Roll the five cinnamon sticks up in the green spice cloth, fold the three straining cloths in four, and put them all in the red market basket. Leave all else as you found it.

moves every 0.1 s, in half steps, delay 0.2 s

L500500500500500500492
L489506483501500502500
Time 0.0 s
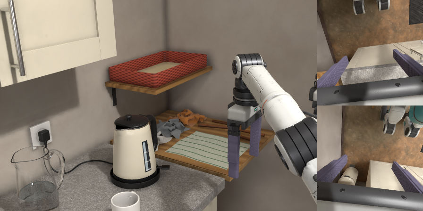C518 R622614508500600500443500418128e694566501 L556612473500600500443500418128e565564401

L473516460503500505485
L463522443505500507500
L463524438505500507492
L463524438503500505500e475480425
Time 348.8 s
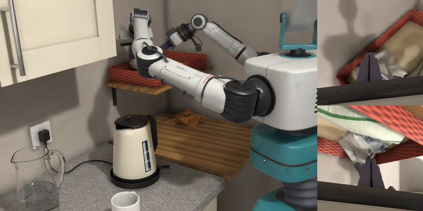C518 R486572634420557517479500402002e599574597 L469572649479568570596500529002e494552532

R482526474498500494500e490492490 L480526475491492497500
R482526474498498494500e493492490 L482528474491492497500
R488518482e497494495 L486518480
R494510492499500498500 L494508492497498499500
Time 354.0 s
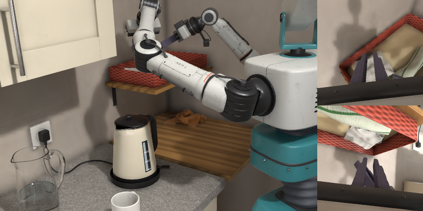C518 R494561628416550521476500403018e603579600 L476561642474569567593500535018e493546528

hold
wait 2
B497500494
B489500479
R503494501 L503494501 B479501461
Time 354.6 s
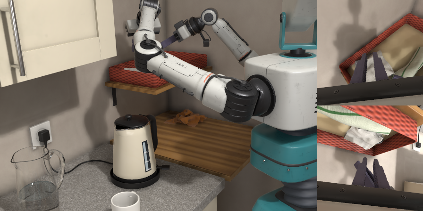C518 R494561628416550521476500403018e601580599 L476561642474569568593500535018e494546528

R507492500 L507490500 B473501450
R506494498 B473501449
L500500500 B478501458
B487501476
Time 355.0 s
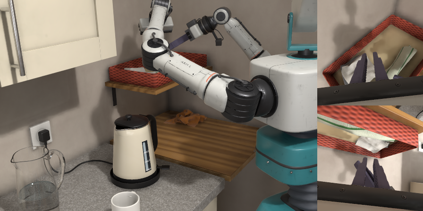C518 R511561633419550529466500406018e615580592 L495561649482569570597500525018e501546534

hold
R493508500 L493508500
hold
hold
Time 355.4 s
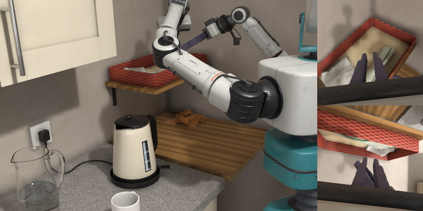C518 R525560635421550536458500409018e625580586 L511560652487569571598500518018e507546537

hold
hold
hold
R523502480 L520500472497496499500
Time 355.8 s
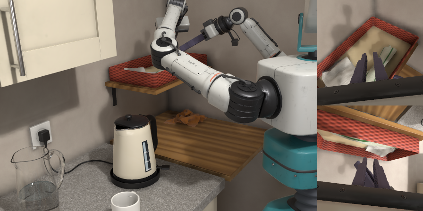C518 R524561635421550536458500409018e625580586 L510561652487569571598500518018e506546537

R546506461501500502503 L541500443497494499503
R556510454 L548500436497494499500
R553512454499502503505 L546506440494492499505
R553516457 L545510445493492497500
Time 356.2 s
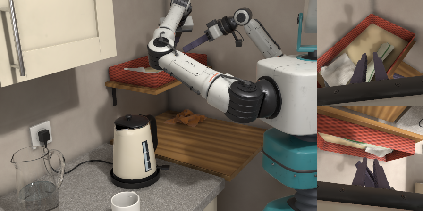C518 R529562631421549536458500409018e627585587 L514561646486570570598500520018e503546534

R554518458501500502500 L546510447493494497500
R554518458 L545508450493494497500
R555522460500500500503 L542512455493492500503
R558536465499504498500 L542528466492494498500
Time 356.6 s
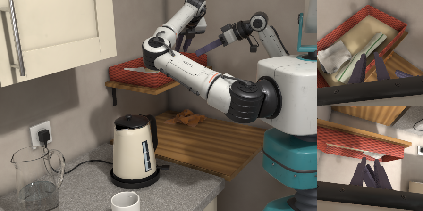C518 R541565621420547538457500410023e633596587 L524563633483572567597500525023e500545530

R563550472498506497500 L544546480491496497500
R565560475498506497500 L543560488491498497500
R567564478498506497503 L543568492491498497503
R564566480497506495500 L538572496491498497500
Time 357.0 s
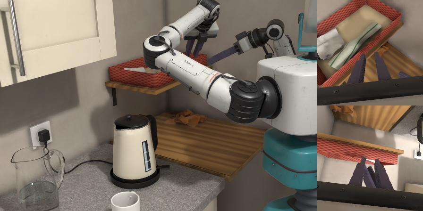C518 R554572613421547540455500411026e641607585 L534569626481576562595500530026e501544531

R558566485497504495500 L532572497491498497500
R544566494498502497500 L521576505
R536566502497500495500 L511582512500500500500e498528508
R530564509497500495500 L506586515503502501500e495534506
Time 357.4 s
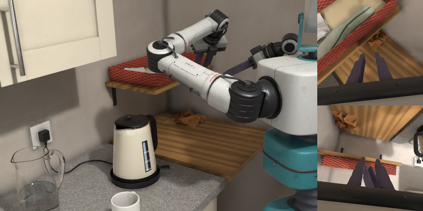C518 R568586609424550542451500413029e652619581 L542584624481580556595500532029e503549535

R528564510497500495500 L504586517
R527564508 L504588517503502501500
R526564509498500497500 L505586518
R524562510497500495500e536526468 L507582517503500501500
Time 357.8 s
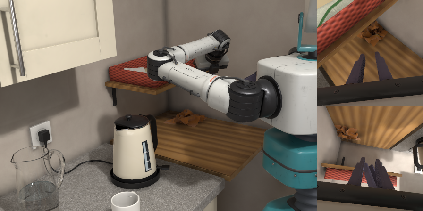C518 R575600610426553541451500413029e664628574 L544603627481580557595500531029e502557537

R521558513498500494500 L504578519503502501500
R516552513499500496500 L498570528504502502500
R511546512498498497500 L494560538506502501500
R506542513497496495500 L493556543506504501500
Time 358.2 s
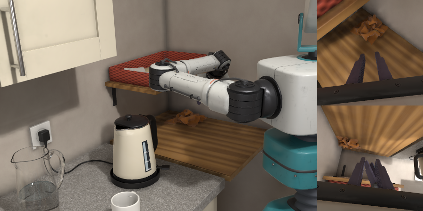C518 R580614612428556540451500413029e673634567 L545622631482579558595500530029e504567539

R506540513 L488556547506504501500
R506540513498498497500 L486554551506504501500e518526512
R505538514498496497500 L487550552507504503500e522522514
R505538514497496495500 L485546556507504503500
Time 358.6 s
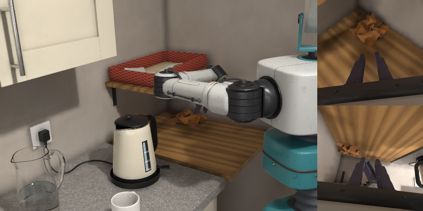C518 R582623615428559538453500412029e678636563 L543635641482577562596500528029e507575542

R503534512 L486544553506504501500
R502520506501498497500 L491526533504502499500
R501506502
hold
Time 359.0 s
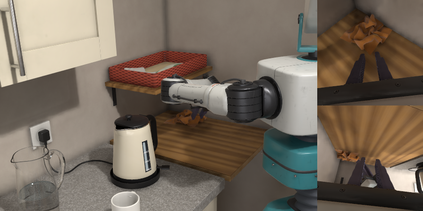C518 R583632618429561535455499411029e681636562 L540646653483574565597500525029e513580546

hold
hold
hold
L498498501
R498498501 L499498503
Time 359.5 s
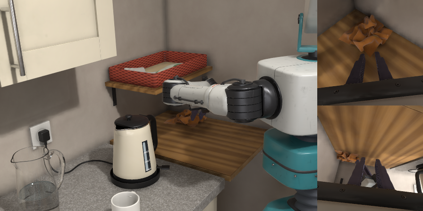C518 R583632618429562535456500410029e681636562 L540647654483573566597500525029e514581546

hold
hold
hold
L498514511500498500500
L495530525500494500500
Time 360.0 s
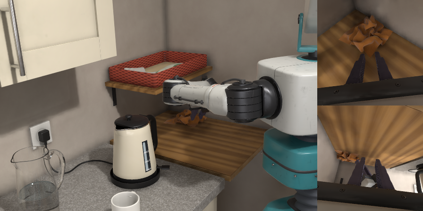C518 R583632618429562535456500410029e681636562 L540646654483573566597500525029e514581546

R500500500 L495536528500492500500
L494530526501494502500
L494522523
L495518521500498500500
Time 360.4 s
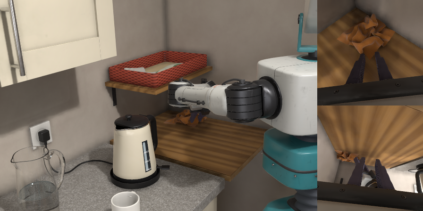C518 R583632618430562535456500410029e681636562 L539651659481573565596500529029e519584549

L495514518
L495514518
L494512516
L496510515
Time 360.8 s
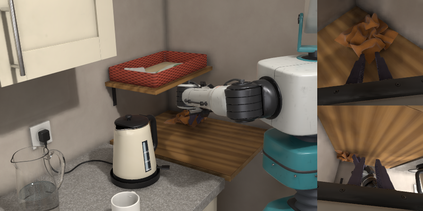C518 R583632618430562535456500410029e681636562 L538656663479573565595500531029e526587552

L497506509
L498502504500500500497
R500500500 L500502500
hold
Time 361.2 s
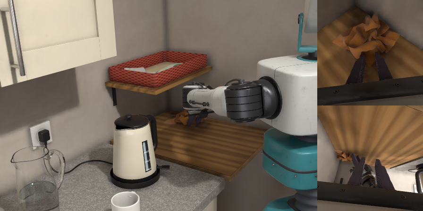C518 R583632618429562535456500410029e681636562 L537658666479573565595500530029e530589553

L500502500500500500508
L500502500500500500490
hold
hold
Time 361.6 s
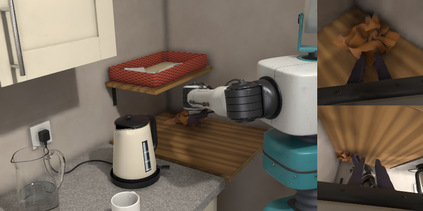C518 R583632618429562535456500410029e681636562 L537658666479573565595500530027e530589553

hold
hold
L499502498500500500510
hold
hold
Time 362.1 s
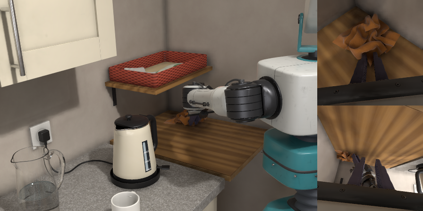C518 R583632618429562535456500410029e681636562 L537658666479573565595500530018e530589553

hold
hold
L500502500500500500497
hold
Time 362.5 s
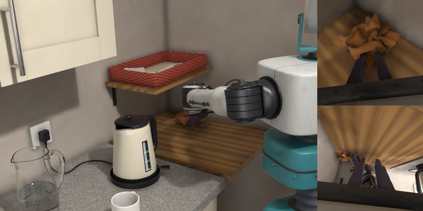C518 R583632618429562535456500410029e681636562 L537658666479573565595500530027e530589553

hold
L500502500500500500496
hold
L500502500500500500497
hold
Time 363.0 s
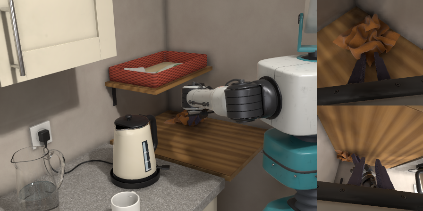C518 R583632618429562535456500410029e681636562 L537658666479573565595500530024e529589553

L498502501499500498497
hold
L500502500498500501497
hold
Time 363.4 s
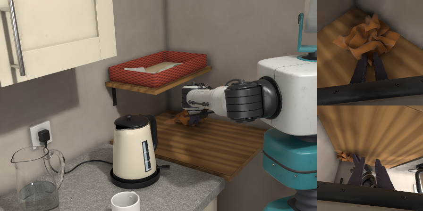C518 R583632618429562535456500410029e681636562 L537658666479573565595500530018e529589553

L501502502500500500497
hold
L500502500500500500497
hold
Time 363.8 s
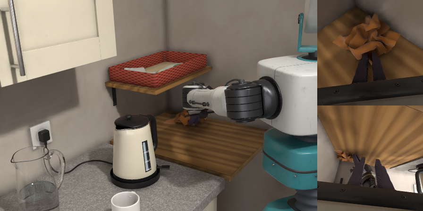C518 R583632618429562535456500410029e681636562 L537658666479573565595500530012e530589553

L500502500500500500497
hold
hold
hold
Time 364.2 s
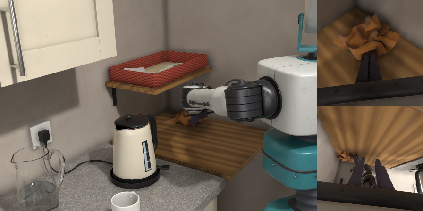C518 R583632618429562535456500410029e681636562 L537658666479573565595500530002e530589553

hold
L504494495
L505486489
L504480485
L505478479
L511478470497498499500
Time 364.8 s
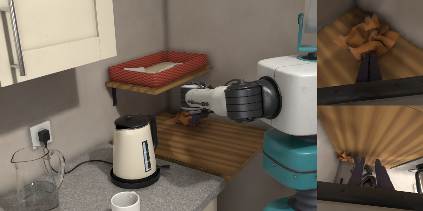C518 R583632618429562535456500410029e681636562 L537657665479573565595500530002e528588552

L518478459493494497500
L522476451493492497500
L523478448494492499500
L525478444496492498500
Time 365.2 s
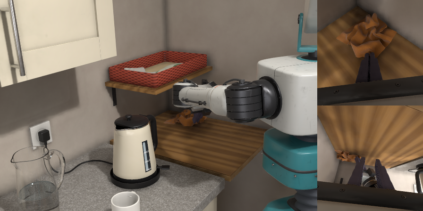C518 R583632618429562535456500410029e681636562 L540652658478574563595500532002e521585550

L527478443495492496500e480478492
L524478443493492497500
L522480444492492498500
L519480443491492497500
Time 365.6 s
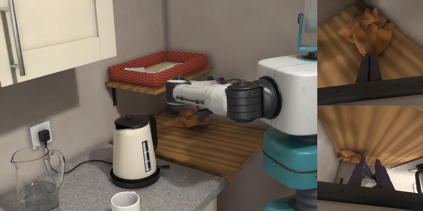C518 R583632618429562535456500410029e681636562 L545647646476577560593499538002e516581548

L517480443489494495500
L515480444489496495500
L513480445489498495500
L510480444488496493500
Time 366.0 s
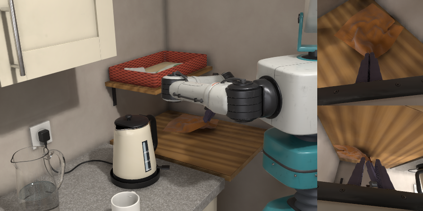C518 R583632618429562535456500410029e681636562 L549642633475581553590500543002e512577546

L510482444488496493500
L509484446488496496500
L506486445489496495500
L500494447492498496500e479488483
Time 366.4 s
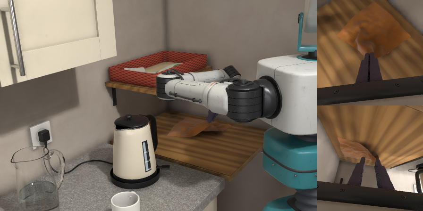C518 R583632618429562535456500410029e681636562 L552637621477586546589499545002e508575543

L494502448494502499500
L491504451
L491504451497502499500
L489504452496504498500
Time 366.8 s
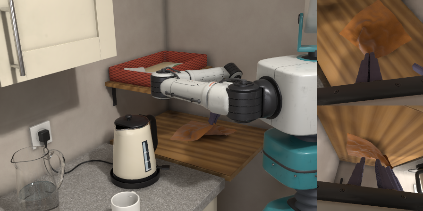C518 R583632618429562535456500410029e681636562 L552636609479589541589500546002e504573540

L489504452
L488506450496502498500
L486506451
L483508454497502499500
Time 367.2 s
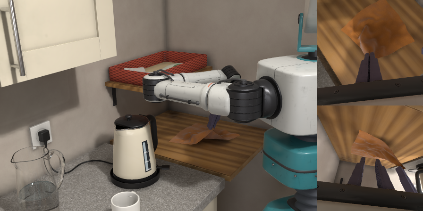C518 R583632618429562535456500410029e681636562 L550636598481589541590500543002e498573533

L484508455496502501500
L491506472497502499500
L497502492
hold
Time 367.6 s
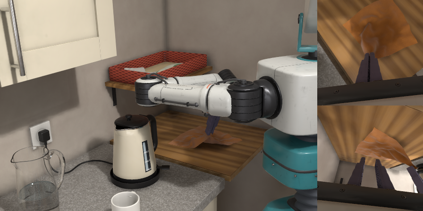C518 R583632618429562535456500410029e681636562 L546638588482590539591500542002e492574526

hold
hold
R495526493497494495500
R492550488495488489500 L500500500
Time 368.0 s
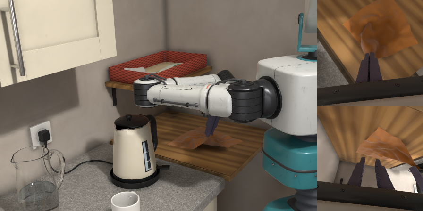C518 R583632618429562535456500410029e681636562 L546638587483591539591500541002e491574525

R492558488495486486500
R492554488497486488500
R492552488495488489500
R494546492495488489500
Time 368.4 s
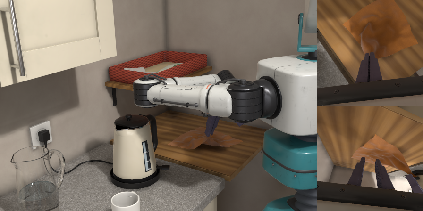C518 R581641616432567528462500407029e681636563 L546638587482591539591500542002e491574525

R495538493496490491500
R496530498498494494500
R494526499
R496524501501498497500
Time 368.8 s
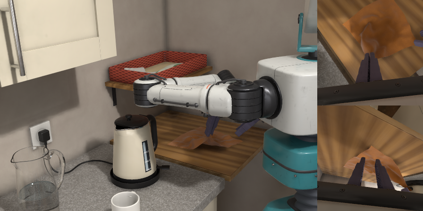C518 R580651614435573520471500404029e680635564 L546638587482591539591500542002e491574525

R496524501499498496500
R496518501499498498500
R498510501499498498500
R500504500
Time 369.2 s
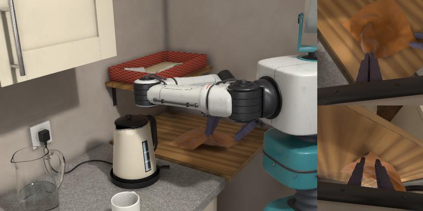C518 R579656614437575518473500404029e679635564 L546638587482591539591500542002e491574525

hold
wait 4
R500502500
hold
hold
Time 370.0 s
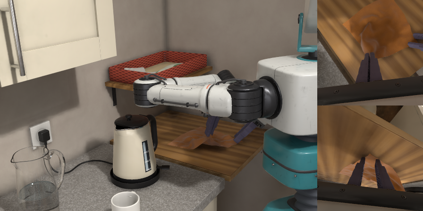C518 R579658614437576517473500404029e679635564 L546638587482591539591500542002e491574525

R500502500500500500497
R500502500500500500508
hold
hold
R500502500500500500497
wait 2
R500502500500500500508
